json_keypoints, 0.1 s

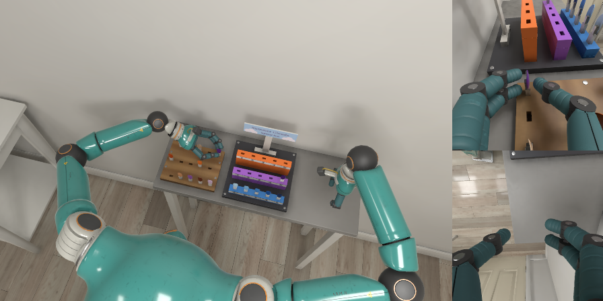R 454 -371 179, 1 0 -100, 99 11 1, 44, tips 0 -31 145, 12 30 146, -12 31 147. L 527 41 51, 10 -87 -48, -99 -5 -11, 14, tips 0 16 146, 12 -15 147, -12 -15 146. Base. Camera -31 -174 1198, 44 14 -89, 34 -94 2
{"right": {"points": [452.9, -370.8, 299.4, 421.7, -374.2, 179.2, 485.7, -367.4, 179.6], "thumb": [0.0, -31.2, 145.2], "index": [11.5, 30.2, 146.3], "middle": [-11.5, 30.5, 146.7]}, "left": {"points": [515.3, 145.1, 108.3, 510.2, 39.6, 48.9, 543.7, 41.4, 52.5], "thumb": [0.0, 16.0, 145.6], "index": [11.5, -15.3, 147.0], "middle": [-11.5, -14.6, 146.3]}, "base": [0.0, 0.0, 0.000]}

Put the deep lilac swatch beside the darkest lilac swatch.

{"right": {"points": [453.2, -370.8, 299.1, 421.8, -374.3, 178.9, 486.1, -367.5, 179.3], "thumb": [0.0, -31.3, 145.2], "index": [11.5, 30.3, 146.2], "middle": [-11.5, 30.6, 146.6]}, "left": {"points": [517.1, 143.7, 106.4, 515.9, 38.6, 47.4, 539.3, 39.6, 49.7], "thumb": [0.0, 11.1, 145.6], "index": [11.5, -9.4, 147.0], "middle": [-11.5, -10.6, 147.2]}, "base": [0.0, -0.1, 0.000]}
